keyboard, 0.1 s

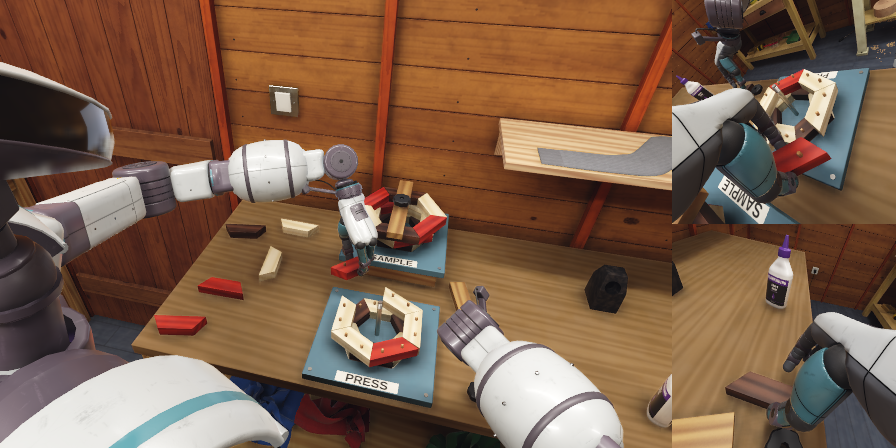R 379 782 519, 15 94 30, 91 -1 -42, 32, tips 22 22 153, 22 94 155, 9 54 92. L 60 725 815, 1 100 1, -52 -1 85, 18, tips 21 -31 153, 23 -84 154, 9 -55 78. Base. Camera 839, 1 60 80, 100 -1 0

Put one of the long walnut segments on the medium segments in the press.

L> d7 f1 s15 e3 x15
